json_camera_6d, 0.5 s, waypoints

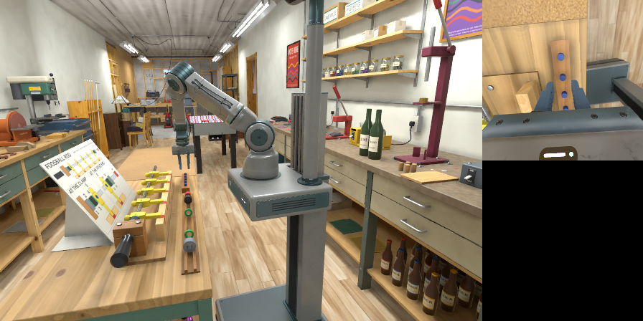R -299 33 1438, 3 97 25, 98 -8 18, 30. Base. Camera 457, -3 -97 -25
{"arm": {"position": [-0.299, 0.033, 1.438], "rotation": [-0.198, -0.241, 0.950, 0.980, -0.076, 0.185], "gripper": 0.030}, "base": [0.000, 0.000, 0.000]}

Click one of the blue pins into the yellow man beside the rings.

{"arm": {"position": [-0.298, 0.078, 1.448], "rotation": [-0.202, -0.249, 0.947, 0.979, -0.077, 0.188], "gripper": 0.030}, "base": [0.000, 0.000, 0.000]}
